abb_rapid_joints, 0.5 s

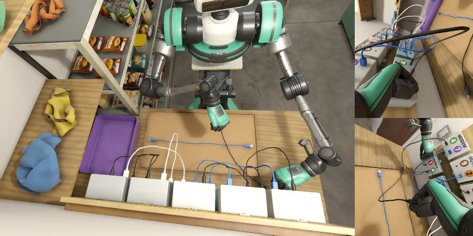R joints 63 25 -55 118 39 -96 25, 455 -3 233, 16 -21 -97, 77 64 -1, 0, tips 14 41 124, 17 52 125, 6 45 64, -11 43 57, -22 42 51. L joints 60 23 -14 52 77 -74 -97, 695 232 199, 56 -17 -81, -7 97 -25, 0, tips 15 -41 124, 17 -53 125, 6 -44 68, -10 -42 60, -22 -40 54. Torso joints 298. Base. Camera 770 -41 1034, -40 -16 -90, -9 99 -14
T_ROB_R: MoveAbsJ [63.4,24.8,-55.5,118.2,39.3,-96.3,25.0], vmax, fine, tool0;
T_ROB_R: g_MoveTo 0.0;
T_ROB_R: Set_thumb [14.3,40.7,123.8];
T_ROB_R: Set_index [16.8,51.5,125.2];
T_ROB_R: Set_middle [6.2,44.9,63.5];
T_ROB_R: Set_ring [-10.5,43.0,56.7];
T_ROB_R: Set_little [-22.3,41.8,51.4];
T_ROB_L: MoveAbsJ [60.3,23.5,-13.5,52.2,76.6,-74.3,-97.3], vmax, fine, tool0;
T_ROB_L: g_MoveTo 0.0;
T_ROB_L: Set_thumb [14.8,-40.9,123.9];
T_ROB_L: Set_index [16.6,-52.5,125.2];
T_ROB_L: Set_middle [6.4,-43.9,67.8];
T_ROB_L: Set_ring [-10.0,-41.7,59.9];
T_ROB_L: Set_little [-21.8,-40.3,54.3];
Set_torso [297.5];
Set_base [0.0,0.0,0.0];

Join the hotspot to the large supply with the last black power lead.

T_ROB_R: MoveAbsJ [55.9,19.1,-48.1,118.3,32.5,-101.3,18.4], vmax, fine, tool0;
T_ROB_R: g_MoveTo 0.1;
T_ROB_R: Set_thumb [15.4,45.6,122.4];
T_ROB_R: Set_index [17.6,46.1,123.3];
T_ROB_R: Set_middle [6.2,45.0,64.9];
T_ROB_R: Set_ring [-10.4,42.2,58.3];
T_ROB_R: Set_little [-21.5,41.3,52.2];
T_ROB_L: MoveAbsJ [60.3,23.5,-13.5,52.4,76.6,-74.3,-97.2], vmax, fine, tool0;
T_ROB_L: g_MoveTo 0.4;
T_ROB_L: Set_thumb [15.5,-43.6,122.9];
T_ROB_L: Set_index [16.7,-49.8,124.3];
T_ROB_L: Set_middle [6.4,-43.7,67.1];
T_ROB_L: Set_ring [-10.1,-41.6,59.9];
T_ROB_L: Set_little [-21.5,-40.3,54.4];
Set_base [0.1,0.0,0.0];
